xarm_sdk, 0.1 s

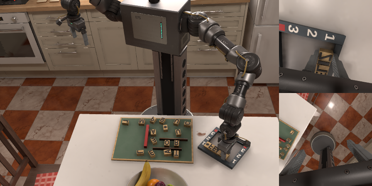R 371 -300 1192, 0 0 -100, -34 -94 0, 110. L 486 571 781, 0 0 -100, 97 -26 0, 35. Camera 1389 721 1999, -62 -42 -66, -48 87 -10
right.set_servo_cartesian([370.5, -300.5, 1191.7, 180.0, 0.1, -20.1])
right.set_gripper_position(850)
left.set_servo_cartesian([485.8, 571.1, 781.1, 179.8, 0.0, 74.8])
left.set_gripper_position(269)

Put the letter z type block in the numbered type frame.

right.set_servo_cartesian([370.6, -300.6, 1191.6, 180.0, 0.1, -20.1])
left.set_servo_cartesian([486.0, 570.9, 780.6, 179.8, 0.0, 74.8])
left.set_gripper_position(385)
